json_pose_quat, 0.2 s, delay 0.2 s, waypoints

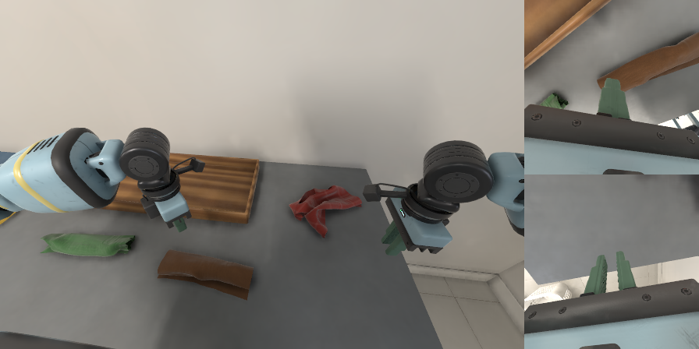R 420 -238 121, 0 1 -100, 100 1 0, 16. L 418 236 112, 0 0 -100, -71 -71 0, 0. Base. Head 7 41. Camera 170 10 515, 74 9 -66, 12 -99 0
{"right": {"position": [0.420, -0.238, 0.121], "rotation": [0.006, -0.705, -0.709, -0.003], "gripper": 0.016}, "left": {"position": [0.418, 0.236, 0.112], "rotation": [0.001, -0.924, 0.382, 0.000], "gripper": 0.000}, "base": [0.000, 0.000, 0.000], "head": [0.121, 0.722]}

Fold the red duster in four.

{"left": {"position": [0.418, 0.237, 0.112]}, "base": [0.000, -0.008, 0.000]}
